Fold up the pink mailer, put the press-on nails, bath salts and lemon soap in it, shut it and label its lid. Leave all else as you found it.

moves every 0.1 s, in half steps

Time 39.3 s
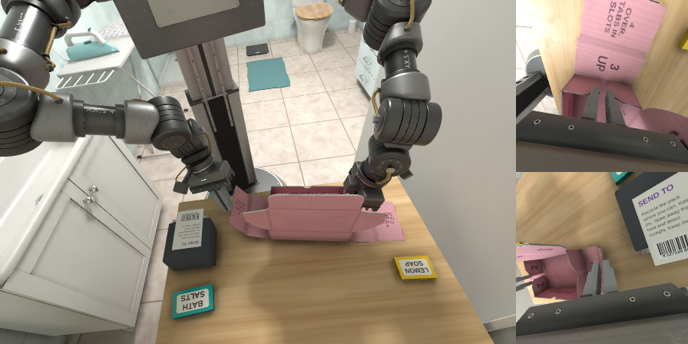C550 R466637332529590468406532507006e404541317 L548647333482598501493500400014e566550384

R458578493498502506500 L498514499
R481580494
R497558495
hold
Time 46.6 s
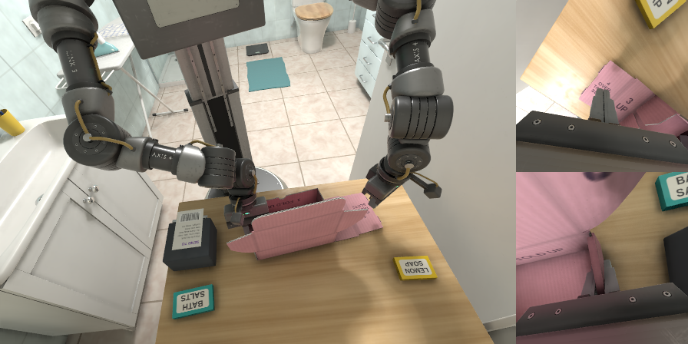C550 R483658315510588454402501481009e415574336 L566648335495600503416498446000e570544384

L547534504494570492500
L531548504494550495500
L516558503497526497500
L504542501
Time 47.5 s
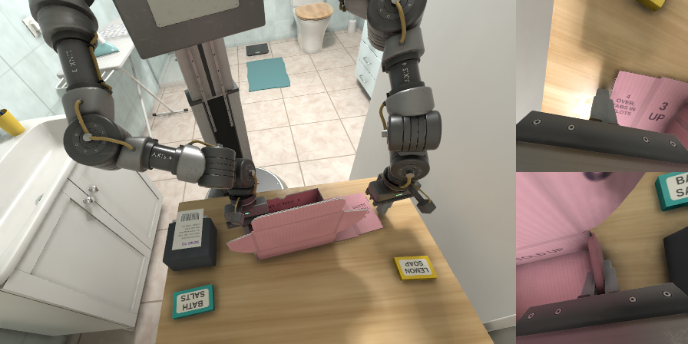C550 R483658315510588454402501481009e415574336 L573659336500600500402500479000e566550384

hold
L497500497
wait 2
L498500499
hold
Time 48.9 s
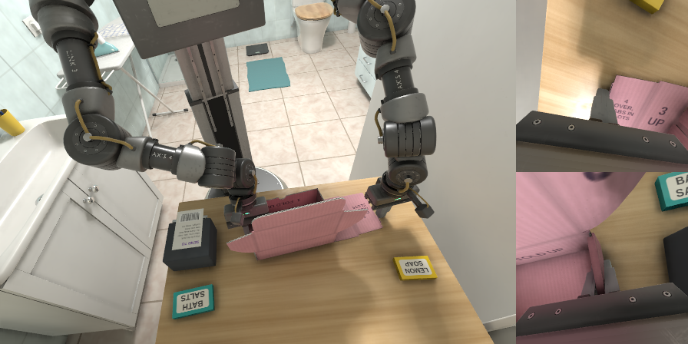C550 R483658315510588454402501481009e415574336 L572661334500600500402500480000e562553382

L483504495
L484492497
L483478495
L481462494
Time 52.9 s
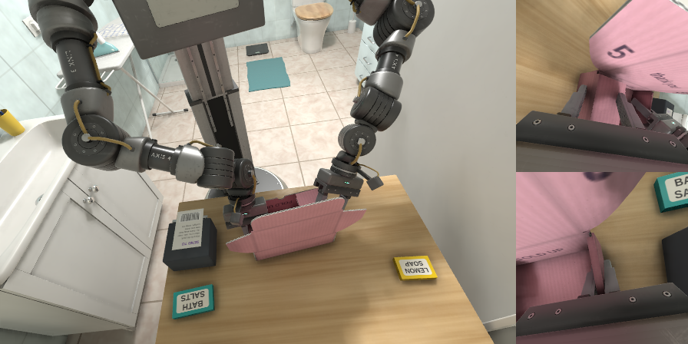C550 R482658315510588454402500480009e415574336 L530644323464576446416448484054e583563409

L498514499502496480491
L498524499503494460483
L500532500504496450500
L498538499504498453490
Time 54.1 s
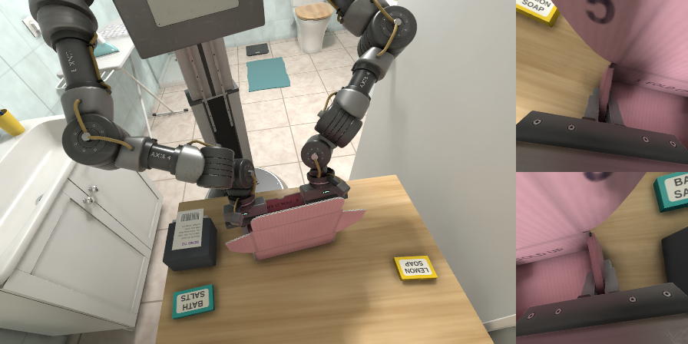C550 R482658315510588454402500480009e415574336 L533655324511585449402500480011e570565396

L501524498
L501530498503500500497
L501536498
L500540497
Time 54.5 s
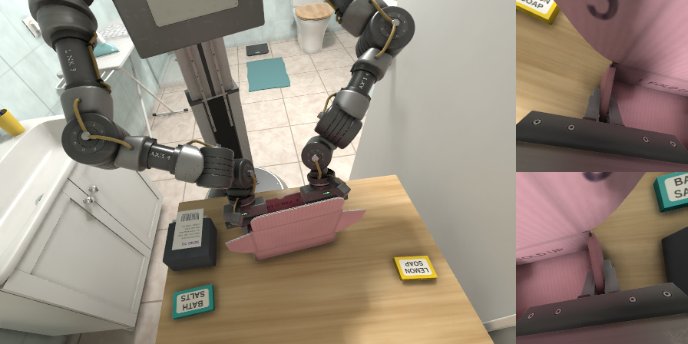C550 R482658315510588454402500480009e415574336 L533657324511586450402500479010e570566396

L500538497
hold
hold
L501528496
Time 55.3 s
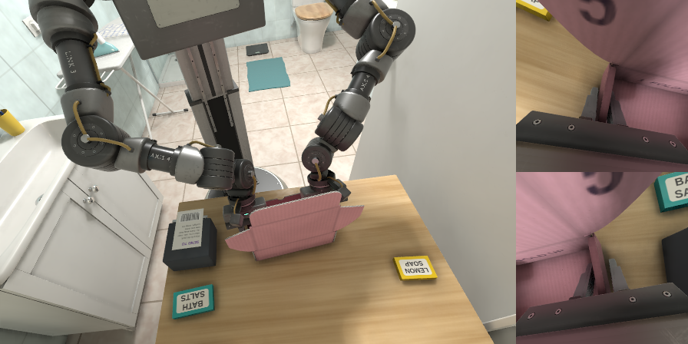C550 R482658314510589455402500480026e414574335 L533657324510588453402501480023e569566395

hold
R498496499 L501496498
R501472498 L501472498
R501438498 L501438498
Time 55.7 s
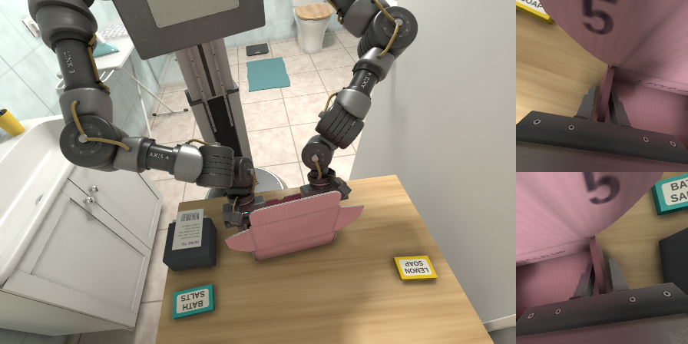C550 R482654314510588454402500480026e414574335 L533654324510587452402500480026e570565396

R500406500 L501408498499498502500
R490396502501504498504e508466478 L508400507500494503500
R459414504508518491500e486446461 L528426519506480511500
R422442504517534483511e450426445 L553460533514462520503
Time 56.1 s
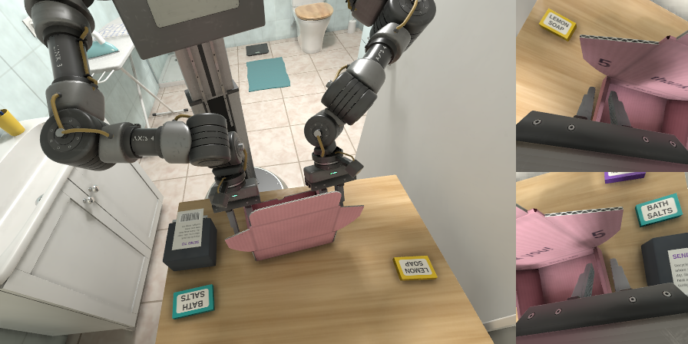C550 R479637315511589455401504484030e413567330 L535638326510588453403498474026e576557396

R383468506524548479500e403422441 L577488549521446531500
R363478508530556475507e372420449 L587498555524438537505
R355480511532560472500e349418463 L589502559525436538500
R355480511533562471507e335424485 L580500557525434538500
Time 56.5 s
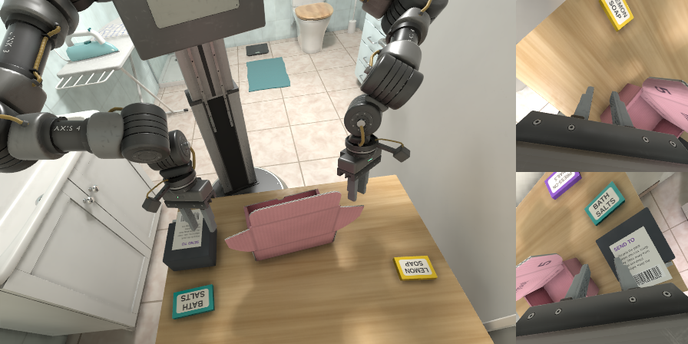C550 R451631316513594469406522527050e389551320 L554636337502596473428483433031e585555404

R368482499533562471500e327448513 L554500545525434538500
R384484478535564469508e331468535 L523502531525434538503
R421490441536566468500 L478504510525436538500
R458494408536566468507 L443506495525436538500e476500466
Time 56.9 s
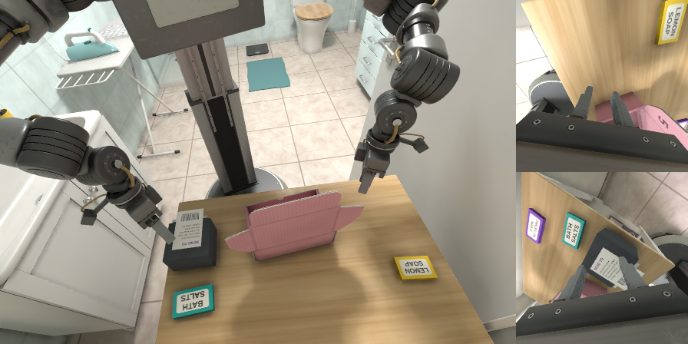C550 R430628309523596484434528570065e358544325 L556636342485598487471483406034e587555407

R505496385535566467500 L414506483525434538500e466506457
R542498385533564468507 L408506478525436535500
R580500418532564470500 L414506480522446533500
R602500462531562471504 L435504486516460524503
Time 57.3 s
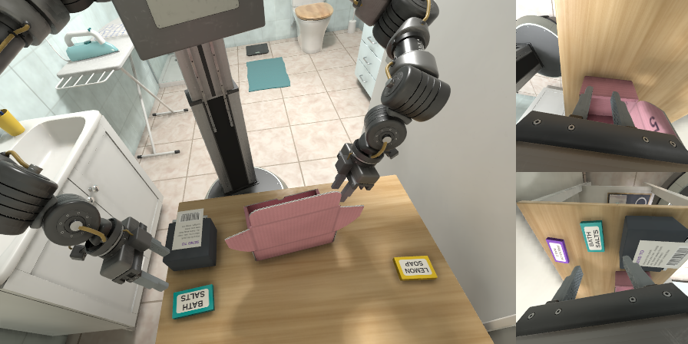C550 R440628290539592492477518596077e360545325 L539638339466594493514497401034e580558400

R606500497524552476500 L461502493508476515500
R586498511519538482500
R550498512509522489500
hold
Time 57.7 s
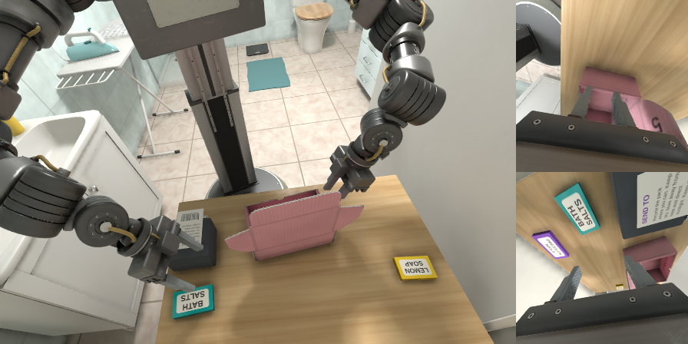C550 R454628291547588492502508600077e369551324 L535638338463593492521500402037e578560399

hold
R499502502500498500500
hold
hold
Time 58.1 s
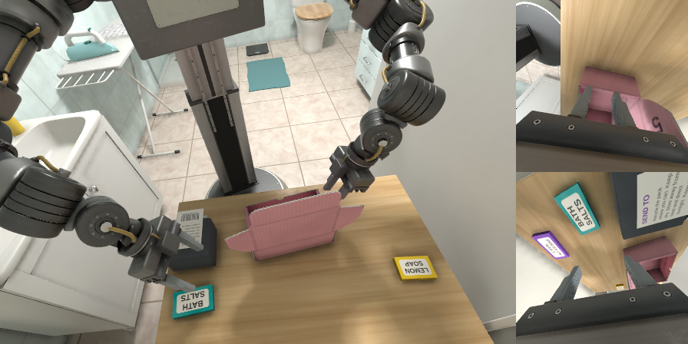C550 R454628291547588492502508600077e369552324 L535638338463593492521500402037e578560399

hold
hold
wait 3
R497498503
L500498503
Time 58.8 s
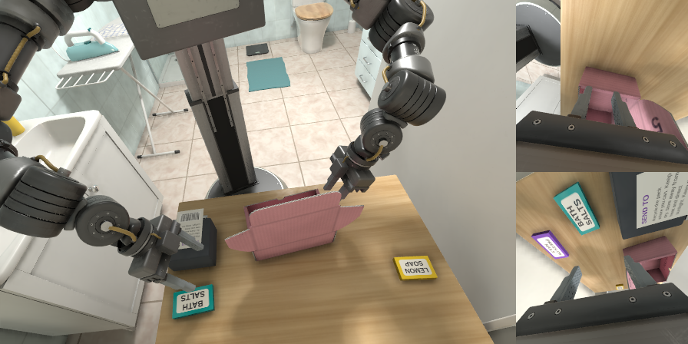C550 R454628291547588492502508600077e369552324 L535638338463593492521500402037e578560399

hold
hold
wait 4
Re498498496 Le501504498
Re498502496 L500498500e504506498
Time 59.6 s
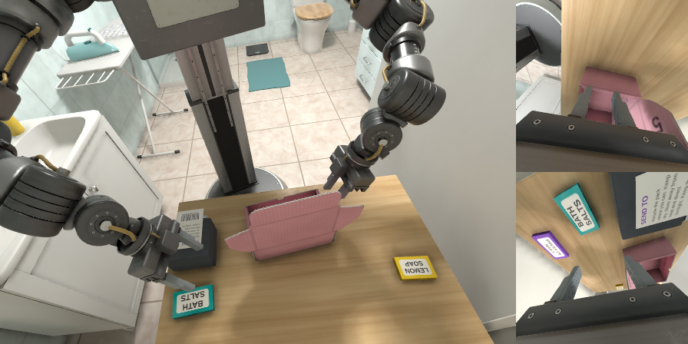C550 R454628291547588492502508600077e369551324 L535638338463593492520500402037e578560400

Re495506496 Le506510500
Re497510497 Le506510500
R500498500e495510496 L500500500e507512498
Re495512496 Le507514498
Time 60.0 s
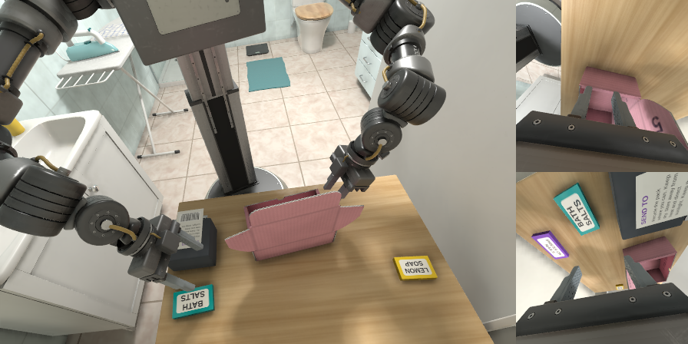C550 R454628291547588492502508600077e368553323 L535638338463593492521500402037e579562400

Re495514496 Le507516498
Re497516495 Le507518498
Re497516495 Le508520497
R500498500e497518495 Le508520497
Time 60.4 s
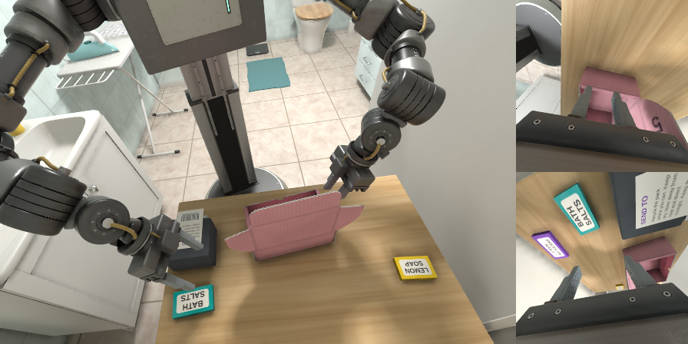C550 R454628291547588492502508600077e367556322 L535638338463593492521500402037e581566399

Re497518495 Le508520497
Re497520495 L500498500e507522495
Re497522495 Le507524495
Re497522495 Le507522495
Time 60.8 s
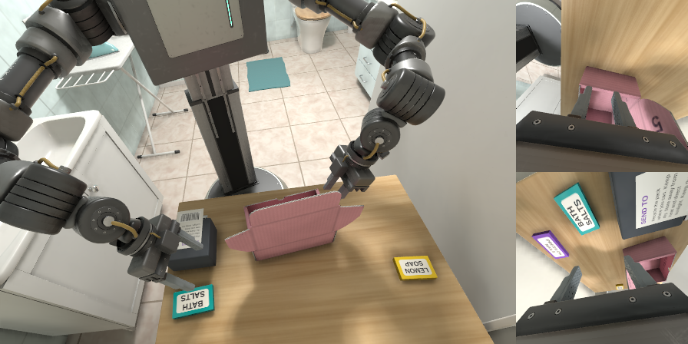C550 R454627291547588492502508600077e366560321 L535637338463593492521500402037e582571399

Re500520494 Le507520495
Re500518494 Le510514495
Re500520494 Le511508494
Re500522494 Le512506495
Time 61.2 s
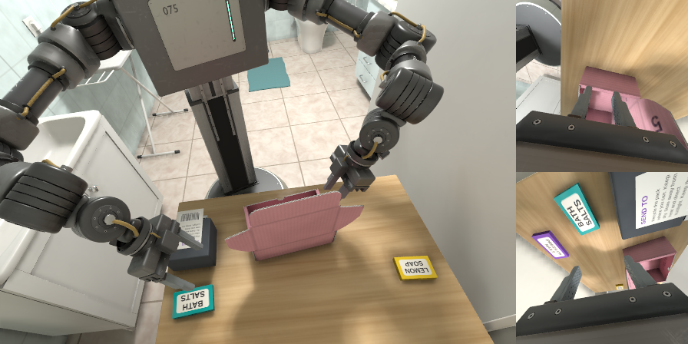C550 R454627291547588492502508600077e366564320 L535637338463593492521500402037e584574398

Re501522496 Le510506495
Re501518496 Le508504497
Re501518496 Le508504497
Re501520496 Le508506497
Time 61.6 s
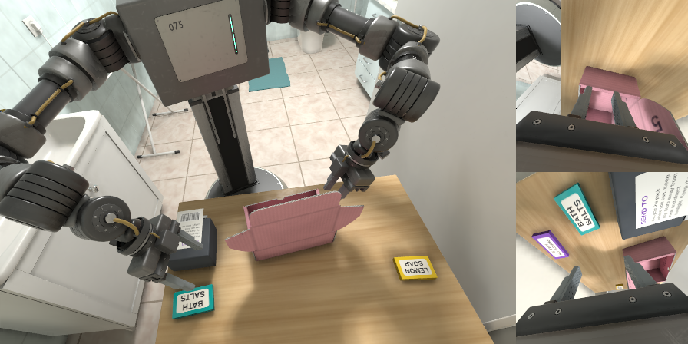C550 R454627291547588492502508600077e366568319 L535637338463593492521500402037e586575397

Re501520496 Le507508495
Re503520497 Le505508497
Re503518497 Le504506498
R502500501e503516497 Le504504498
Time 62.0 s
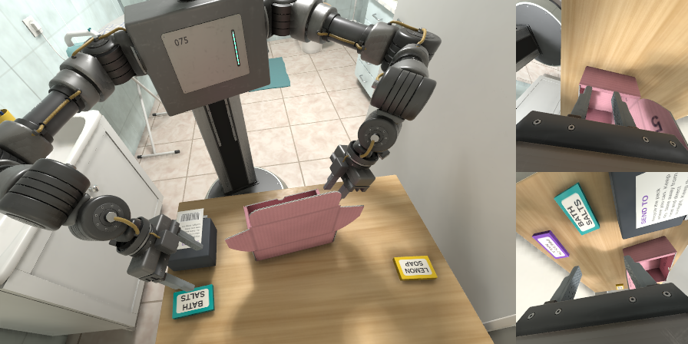C550 R454627291547588492502508600077e366572319 L535637338463593492521500402037e587576397

Re503518497 Le504506498
Re504520498 Le504508498
Re504520498 L500500500e503508500
Re504518498 Le501508498
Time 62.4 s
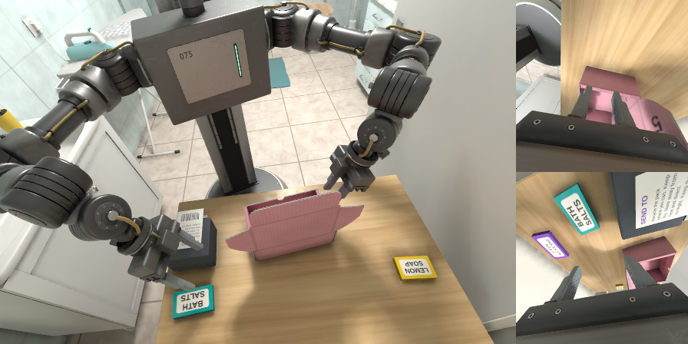C550 R454628291547588492502508600077e367576318 L535637338463593492521500402037e588578397

Re504516498 Le501508498
Re504514498 Le500506500
R500502500e503514500 Le501506498
Re503510500 L500500500e500502500
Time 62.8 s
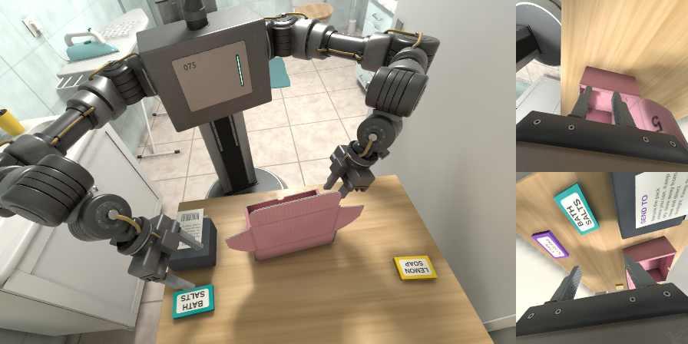C550 R454627291547588492502508600077e367579318 L535637338463593492521500402037e588579397

Re503510500 Le500502500
Re503508500 Le500504500
Re500506500 L502502501e497502500
R500502500 Le502504501
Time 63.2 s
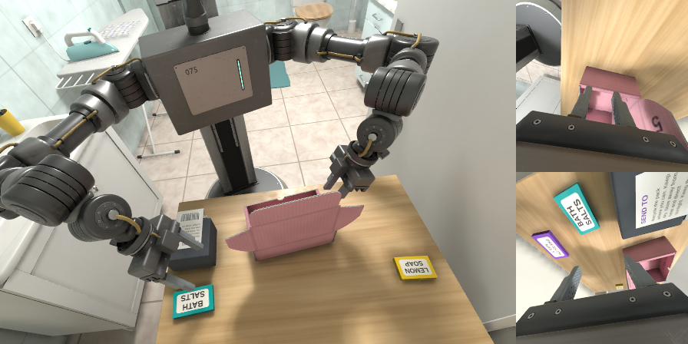C550 R454627291547588492502508600077e368581318 L535637338463593492521500402037e588579397

hold
Re500502500 Le500502500
hold
hold
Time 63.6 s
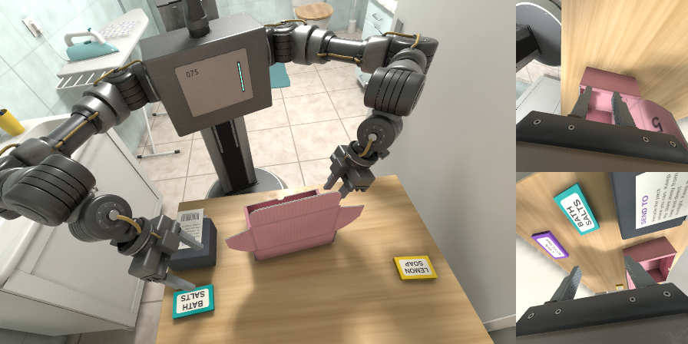C550 R454628291547588492502508600077e368581318 L535638338463593492520500402037e588580397

hold
hold
R507516480e507494498 L484518497e492498493
R514534457e517486496 L473534492e491498489
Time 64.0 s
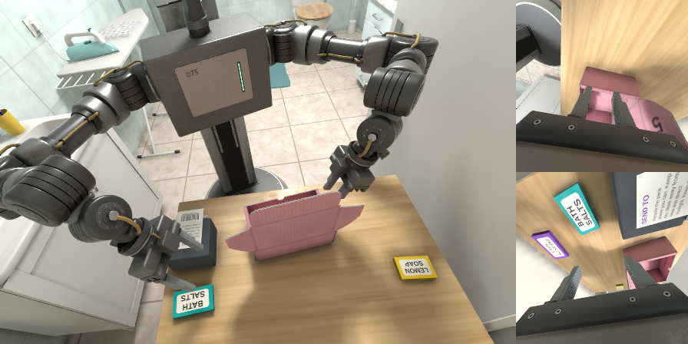C550 R454628291547588492502508600077e368581318 L535638338463593492521500402037e588580396

R520550435e529480494 L477542493e489500491
R522556426e542488492 L491536498498500499500e494498498
R524558420e553506488 L499522502
R526558422e566516489
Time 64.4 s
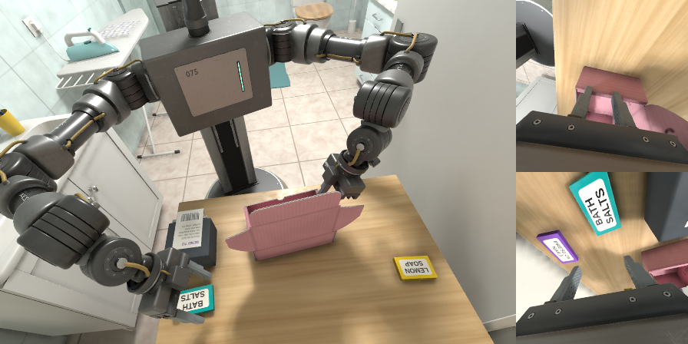C550 R458637278547588493502507600077e377579316 L531643337463593492521499402036e587579396

R524556428e563524489 L502518501
R519544442e556522493
R512526465e535516493
hold
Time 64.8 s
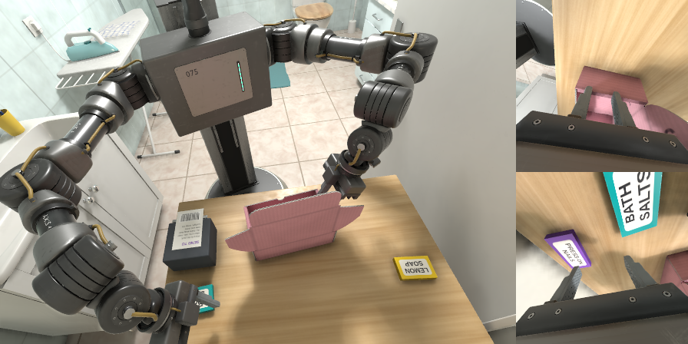C550 R462647265547588493502507600077e388582314 L531643337463592492521500402036e587579396

hold
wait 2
R501502498
hold
R503504497
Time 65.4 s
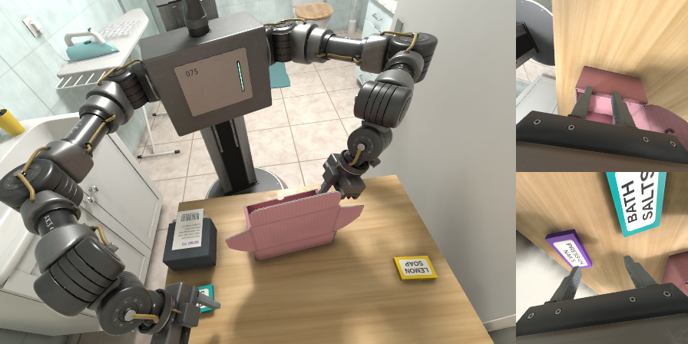C550 R462648265547588492502508600077e388583314 L531643337463592492521500402036e587579396

hold
hold
hold
R504512477
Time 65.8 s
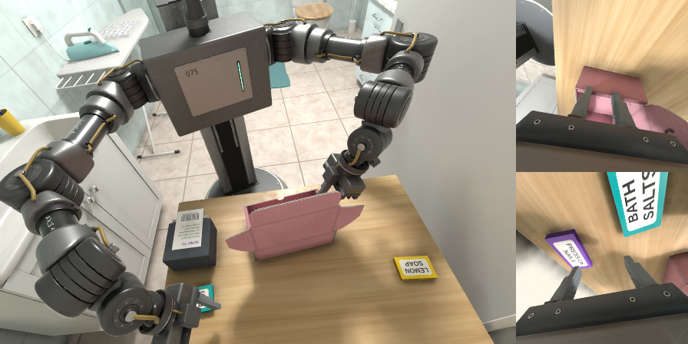C550 R463648264547588492502508600077e388583314 L531643337463592492521500402036e587579396

R507526453
R509532441
R508532443
R505530449
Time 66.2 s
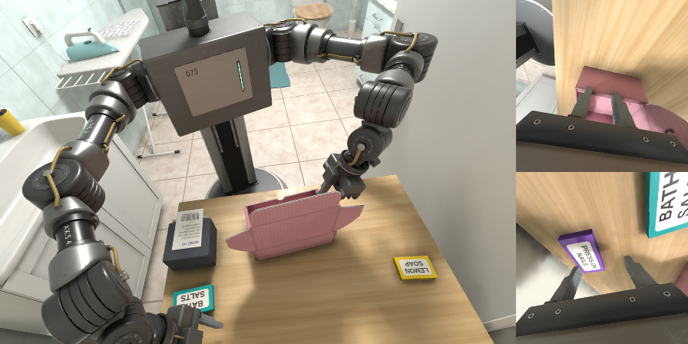C550 R464652256547588492502507600077e403584315 L531643337463592492521500402036e587579396

R505526454
R504524469
R503522481
R499520492
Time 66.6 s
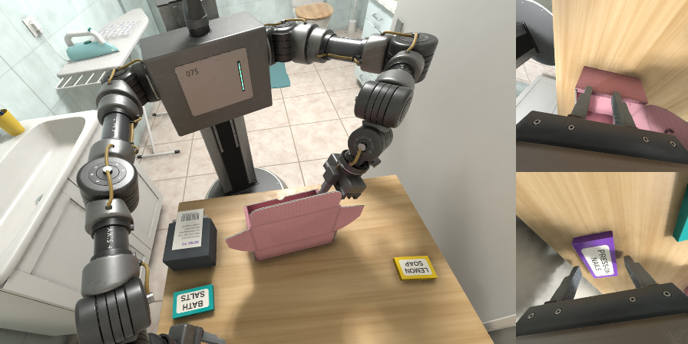C550 R464658248547588492502508600077e419588317 L532643337462592492521499402036e587579396

hold
hold
R501502498500500500474
hold
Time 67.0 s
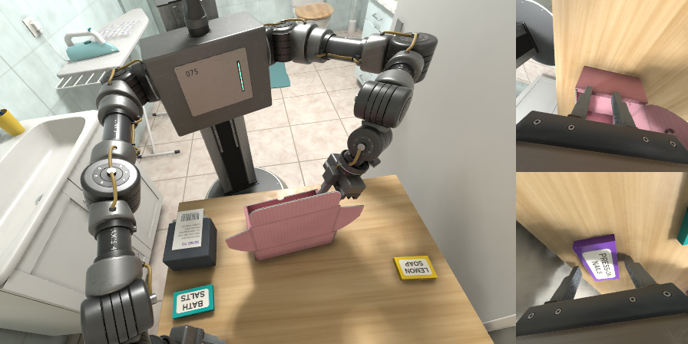C550 R464659248547588492502508600077e419589318 L531643337463592492521500402036e587579396

R500502497
hold
hold
hold
